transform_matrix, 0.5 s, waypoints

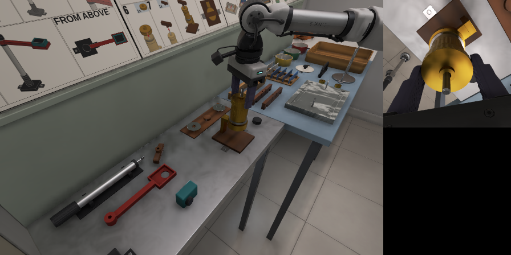R 747 -189 167, 0 0 -100, 81 -58 0, 59. Camera 600 351 501, 40 -66 -63, -86 -50 -2
matrix: 0.583 0.812 -0.003 0.747 0.812 -0.583 -0.005 -0.189 -0.005 0.001 -1.000 0.167; gripper: 0.059

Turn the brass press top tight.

matrix: 0.983 -0.184 0.006 0.748 -0.184 -0.983 -0.002 -0.188 0.006 0.001 -1.000 0.167; gripper: 0.053
